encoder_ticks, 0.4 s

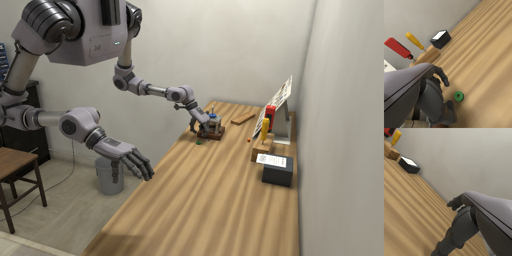R joints -40 8 138 0 -40 0, 323 -291 177, 35 -8 -93, 93 13 34, 96, tips 15 -12 123, 26 105 124, 5 106 125, -16 106 122, -40 102 103. L joints -23 19 113 23 -52 -10, 350 322 43, 1 0 -100, -96 26 0, 19, tips 16 -23 108, 23 -71 110, 5 -43 75, -11 -40 67, -27 -37 60. Torso joints 588. Base. Camera 698 -911 658, -27 87 -41, 95 31 3
1593,2144,3613,2048,1588,2045,96,15,-12,123,26,105,124,5,106,125,-16,106,122,-40,102,103,1781,2259,3338,2308,1456,1933,19,16,-23,108,23,-71,110,5,-43,75,-11,-40,67,-27,-37,60,588,0,0,2048

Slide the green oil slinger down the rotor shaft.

1593,2142,3613,2049,1588,2043,96,15,-12,123,26,105,124,5,106,125,-16,106,122,-40,102,103,1797,2230,3296,2307,1474,1902,19,16,-23,108,23,-71,110,5,-44,75,-11,-40,67,-27,-37,60,588,0,0,2048
